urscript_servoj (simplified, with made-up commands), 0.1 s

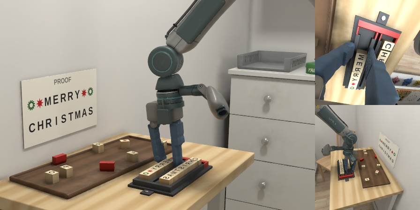R joints -13 33 108 3 46 -77, 511 116 30, -13 1 -99, -99 4 13, 32. Torso joints 120. Camera 57 1133 394, 44 -88 -20, -89 -45 1
servoj([-0.2200, 0.5800, 1.8795, 0.0461, 0.8042, -1.3426])
rq_move(164)
set_torso([0.120])

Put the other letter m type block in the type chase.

servoj([-0.2201, 0.5820, 1.8799, 0.0456, 0.8017, -1.3430])
rq_move(138)
